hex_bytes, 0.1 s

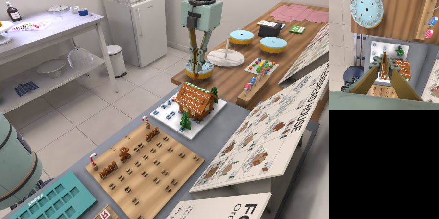R 107 429 724, -2 100 -2, 75 1 -67, 7. Base. Camera 1494, -4 67 74, 100 6 0

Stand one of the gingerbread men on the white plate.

8017FD8FD800800800F5D800800800
